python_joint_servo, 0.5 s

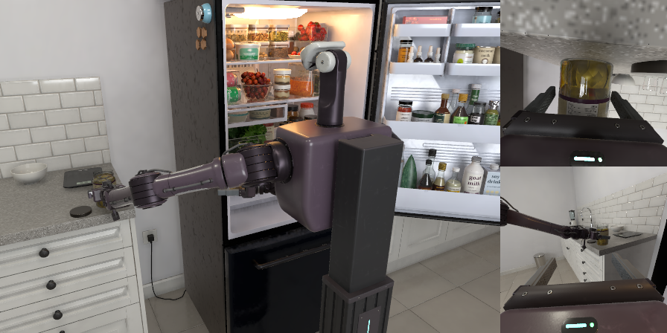R joints 26 26 -65 115 -2 -11 -145, 423 180 1035, 42 91 0, 91 -42 0, 107. L joints 62 62 -86 55 9 7 89, 743 549 971, 97 0 -26, 0 100 0, 107. Torso joints 733. Camera -762 672 1572, 84 -43 -34, -46 -89 0
right.servo_j([0.460, 0.462, -1.133, 2.009, -0.039, -0.196, -2.529])
right.gripper.move(0.107)
left.servo_j([1.088, 1.085, -1.497, 0.961, 0.165, 0.125, 1.553])
left.gripper.move(0.107)
torso.move(0.733)

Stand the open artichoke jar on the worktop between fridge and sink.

left.servo_j([1.030, 1.314, -1.479, 1.273, 0.197, 0.042, 1.551])
